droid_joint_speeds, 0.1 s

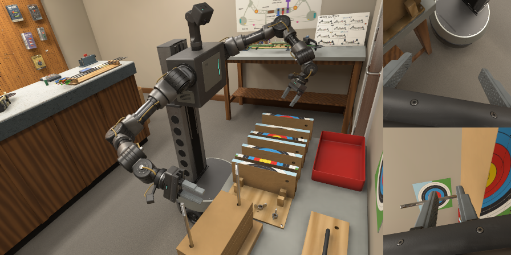R joints 136 122 -122 92 -32 16 -36, 431 -723 214, 97 5 -22, -21 -15 -97, 30. L joints 112 23 -143 88 -38 53 -166, 500 216 124, -44 -30 -85, -57 82 0, 110. Torso joints 642. Base. Camera 760 -1162 785, -51 70 -50, 85 51 -14

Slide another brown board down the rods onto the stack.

[-0.41, -0.57, 0.08, 0.33, -0.33, -0.21, -0.13, 0.73, 0.00, 0.00, 0.00, -0.01, 0.00, 0.01, -0.01, 0.00, -0.002, 0.000, 0.000, 0.00]
